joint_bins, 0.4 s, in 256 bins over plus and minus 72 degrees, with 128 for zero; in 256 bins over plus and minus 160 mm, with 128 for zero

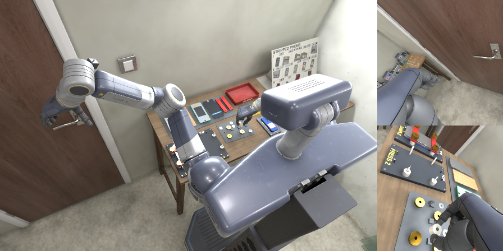R joints 69 30 -57 98 61 -96 -60, 420 -245 936, 0 0 -100, 42 91 0, 6, tips 15 32 124, 16 62 125, 7 44 68, -10 40 60, -21 40 54. L joints 5 112 51 73 -83 -100 -27, 423 527 1367, 0 0 -100, -59 -80 0, 96, tips 15 12 123, 21 -106 124, 4 -106 125, -13 -107 122, -28 -104 102. Torso joints 657. Base. Camera -111 399 1919, 52 -29 -80, -44 -90 4

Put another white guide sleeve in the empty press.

106 124 123 135 116 140 152 0 128 128 128 128 128 128 128 128 128 128 128 128 128 128 128 128 128 128 128 128 128 128 255 128 128 128 128 128 128 128 128 128 128 128 128 128 128 128 128 128 128 128
